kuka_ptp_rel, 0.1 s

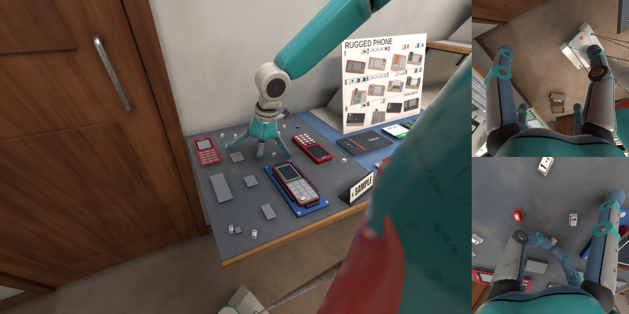R joints 55 69 -99 100 70 -43 -76, 366 -390 810, 3 3 -100, -62 79 0, 2, tips 0 -7 111, 91 0 113, 0 9 111, -94 0 110. L joints 85 54 -58 99 -81 104 -25, 452 199 1199, 0 0 -100, 0 -100 0, 126, tips 0 73 123, 73 0 123, 0 -73 123, -73 0 123. Torso joints 564. Base. Head -45 43. Camera 135 -59 1163, 52 -52 -68, -71 -71 0

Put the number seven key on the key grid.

R: PTP_REL {A1 0.86, A2 1.45, A3 0.22, A4 2.02, A5 0.34, A6 -0.99, A7 -0.02}
R: GRIP(0.6)
